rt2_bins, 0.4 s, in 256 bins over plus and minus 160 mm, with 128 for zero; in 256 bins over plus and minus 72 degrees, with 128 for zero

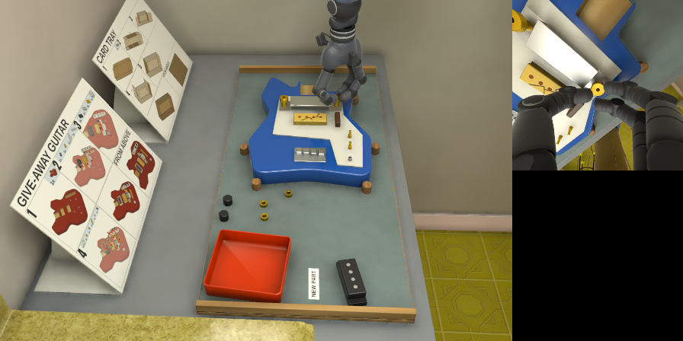R 743 -410 83, -1 0 -100, -58 -81 0, 8, tips 0 -19 159, 15 18 161, -15 5 158. Base. Camera 490 762 911, 29 -68 -67, -93 -35 -5

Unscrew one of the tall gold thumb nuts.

0 127 125 128 129 128 182 246 128 123 131 128 136 131 128 128 128 128 128 128
